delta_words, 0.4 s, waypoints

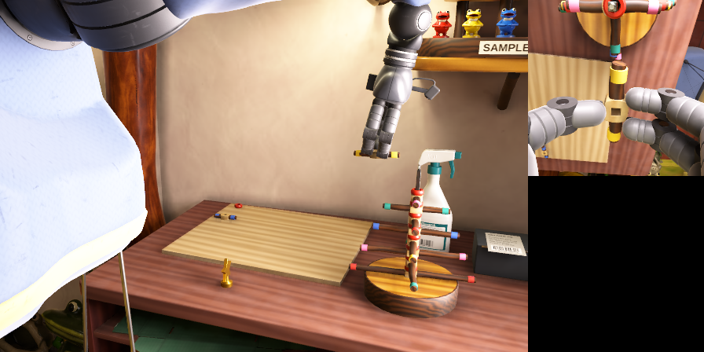R 227 218 961, -16 98 7, -34 1 -94, 15, tips 0 -21 158, 15 18 160, -15 17 160. Base. Camera 524, 0 27 96, 100 0 0

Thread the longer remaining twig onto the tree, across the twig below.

R right 63 up 13 near 33 tipnear 1 ccw 4 close 15t500503499i500497499m500498499 B500500500
